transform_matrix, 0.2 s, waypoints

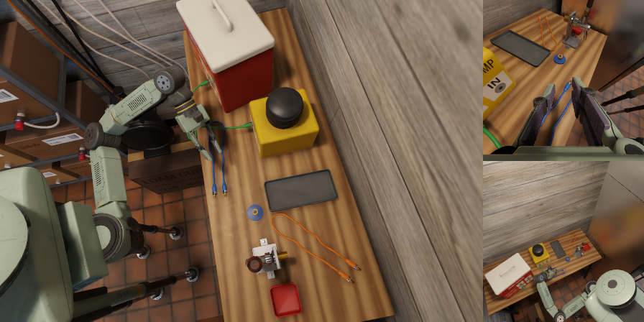R 598 115 1032, 6 -76 -64, -97 -20 15, 30. Base. Camera 612 -224 1767, 7 34 -94, 89 -44 -9
matrix: 0.243 -0.968 0.056 0.598 -0.615 -0.198 -0.763 0.115 0.750 0.151 -0.644 1.032; gripper: 0.030
base: 0.000 0.000 0.000

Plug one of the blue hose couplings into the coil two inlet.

matrix: 0.087 -0.936 -0.340 0.560 -0.662 0.201 -0.722 0.073 0.744 0.288 -0.603 0.959
